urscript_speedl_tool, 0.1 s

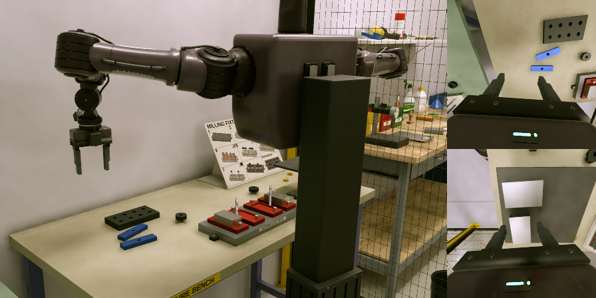R 415 462 1765, 0 100 0, -78 1 62, 66. L -383 397 1297, 0 100 0, 83 0 56, 72. Base. Camera 1500, 0 25 97, 100 -1 0

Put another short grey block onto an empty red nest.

speedl(in_tool([0.005, -0.009, 0.040, 0.00, 0.00, 0.00]), a=5) # right
rq_move(103) # right
speedl(in_tool([0.000, 0.000, 0.000, 0.00, 0.00, 0.00]), a=5) # left
rq_move(89) # left
set_base([0.000, 0.000, 0.00])
